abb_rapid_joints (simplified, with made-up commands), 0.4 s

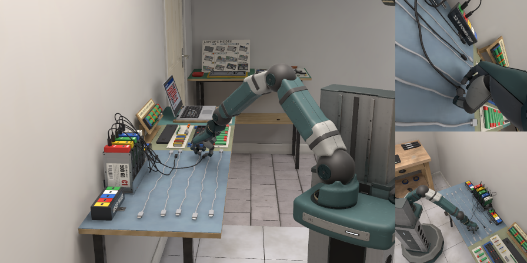R joints 102 38 90 12 -28, -80 -647 12, -30 -5 -95, 18 -98 0, 5, tips 18 36 106, 18 68 107, 6 44 74. Torso joints 494. Base. Camera 1325 567 681, -72 -64 -29, -66 75 -2
MoveAbsJ [102.0,37.5,90.5,11.6,-28.4], v10, fine, tool0;
g_MoveTo 4.8;
Set_thumb [17.6,35.9,106.2];
Set_index [17.5,67.9,107.2];
Set_middle [6.4,43.6,74.0];
Set_torso [494.1];
Set_base [0.0,0.0,0.0];

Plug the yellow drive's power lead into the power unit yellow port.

MoveAbsJ [102.0,37.4,90.4,11.8,-28.4], v10, fine, tool0;
g_MoveTo 1.8;
Set_thumb [17.7,37.4,104.6];
Set_index [17.5,63.5,106.3];
Set_middle [6.4,43.9,71.6];
